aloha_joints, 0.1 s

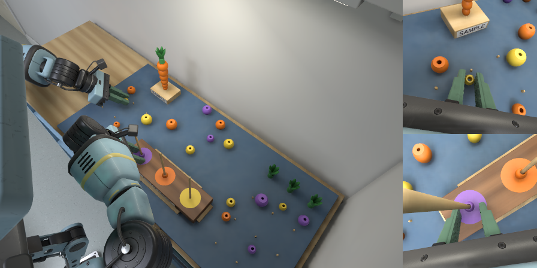R joints 137 1 -93 102 -105 89 102, 477 81 58, 48 0 -88, 0 -100 0, 32. L joints 96 83 -62 131 -116 53 36, 516 326 40, 68 -24 -69, -33 -94 1, 17. Torso joints 314. Base. Camera 449 -342 774, 27 47 -84, 88 -47 3
[1.675, 1.456, -1.082, 2.290, -2.032, 0.920, 0.628, 0.16, 2.393, 0.012, -1.630, 1.781, -1.832, 1.560, 1.779, 0.29, 0.314, 0.000, 0.000, 0.000]

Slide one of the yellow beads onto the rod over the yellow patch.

[1.807, 1.381, -1.093, 2.304, -1.995, 1.057, 0.685, 0.14, 2.412, 0.044, -1.602, 1.890, -1.792, 1.621, 1.905, 0.29, 0.314, 0.000, 0.000, 0.000]
